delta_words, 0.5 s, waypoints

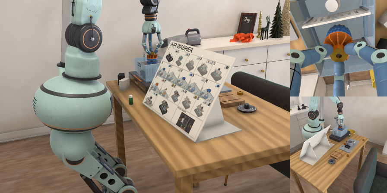R 21 312 1559, 1 100 0, -92 0 39, 22, tips 0 -18 146, 17 9 146, -17 11 146. Base. Camera 496, -1 34 94, 100 4 0

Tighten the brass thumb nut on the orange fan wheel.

R away 1 cw 67 close 16t500517491i481491489m519487489
